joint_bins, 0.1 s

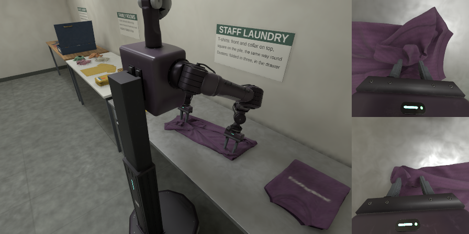R joints 65 25 -108 62 -73 4 121, 405 -211 843, -37 -5 -93, -13 99 0, 50. L joints 51 39 -83 76 -72 -18 126, 414 226 850, -17 -1 -99, -7 100 0, 43. Torso joints 902. Base. Camera -429 -747 1693, 52 66 -54, 77 -64 -4

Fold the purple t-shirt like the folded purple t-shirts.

140 129 118 136 129 138 134 127 132 131 130 135 121 129 133 115 126 128 128 128
